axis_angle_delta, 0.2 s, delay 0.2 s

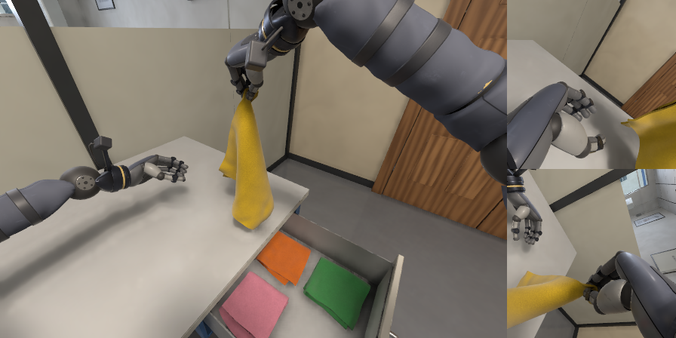R 588 84 1189, 50 -1 -87, 38 90 21, 0, tips 17 46 122, 17 60 127, 3 54 125, -12 49 122, -28 50 109. L 588 284 964, 27 -87 -41, -96 -29 0, 36, tips 15 -21 125, 21 -72 125, 4 -72 125, -12 -73 122, -28 -75 109. Base. Head 8 34. Camera 138 12 1303, 82 11 -56, 14 -99 0

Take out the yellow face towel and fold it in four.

right position: 0.0 0.0 0.0; thumb: 0.2 2.5 -1.4; index: 0.2 -2.4 -1.0; middle: 0.1 -0.7 -0.4; ring: 0.0 0.0 0.0; little: 0.0 0.0 0.0
left position: 2.1 -0.4 0.5; rotation: -0.20 -0.02 -0.98 11.5; gripper: 3.0; thumb: 0.0 -0.3 0.0; index: 0.0 0.3 0.0; middle: 0.0 0.3 0.0; ring: 0.0 0.3 0.0; little: 0.1 0.3 0.0
